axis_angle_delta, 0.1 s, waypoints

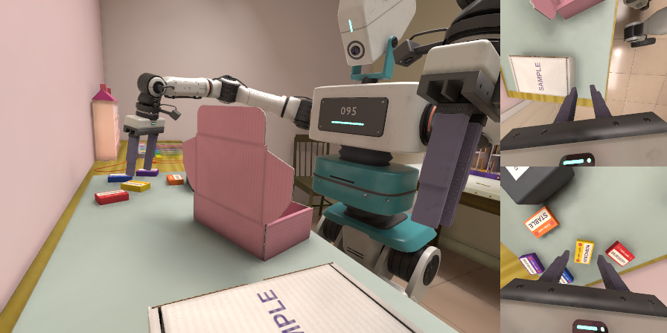R 602 -403 877, 13 -16 -98, 76 65 0, 70. L 438 331 971, 17 0 -98, -98 0 -17, 32. Base. Camera 767 433 1072, -56 -80 -21, -82 56 6

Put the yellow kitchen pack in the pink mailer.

right position: 0.3 -0.3 -1.3; rotation: -0.43 -0.48 0.76 0.8
left position: 0.0 0.0 0.0
base: 0.0 0.0 0.0
